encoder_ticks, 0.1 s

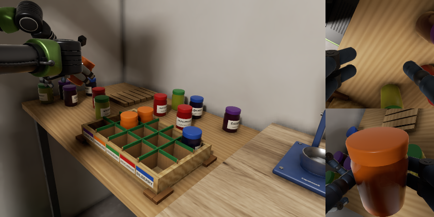R joints -24 -41 125 87 -51 41, 306 11 204, 64 57 -52, 35 -82 -46, 50, tips 0 -33 144, 12 34 146, -12 35 147. L joints -33 -34 135 -34 -80 -121, 281 161 142, 0 0 -100, 90 43 0, 56, tips 0 37 145, 12 -36 147, -12 -36 146. Torso joints 785. Base. Camera -22 -689 380, 67 63 -38, 70 -71 5
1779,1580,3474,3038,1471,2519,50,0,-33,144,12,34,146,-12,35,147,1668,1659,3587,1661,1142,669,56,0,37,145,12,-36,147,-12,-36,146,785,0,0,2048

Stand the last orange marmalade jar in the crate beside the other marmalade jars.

1695,1582,3381,3138,1520,2248,36,0,-5,136,12,10,140,-12,10,140,1668,1659,3587,1661,1142,669,57,0,38,145,12,-36,147,-12,-36,146,786,0,0,2048
